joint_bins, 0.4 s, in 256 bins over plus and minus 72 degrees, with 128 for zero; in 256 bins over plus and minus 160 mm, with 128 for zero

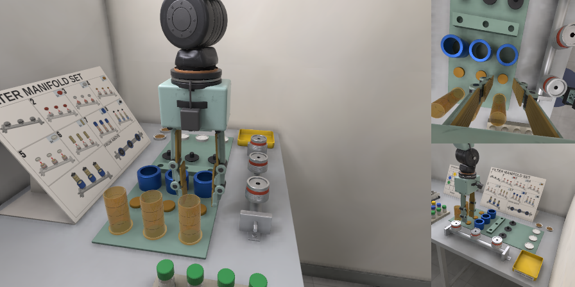R joints 15 42 118 0 20 75, 679 -171 59, 0 0 -100, -100 -1 0, 60. Torso joints 147. Camera 581 267 389, 13 -90 -43, -99 -15 2

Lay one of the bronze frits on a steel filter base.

128 129 128 128 127 128 72 128
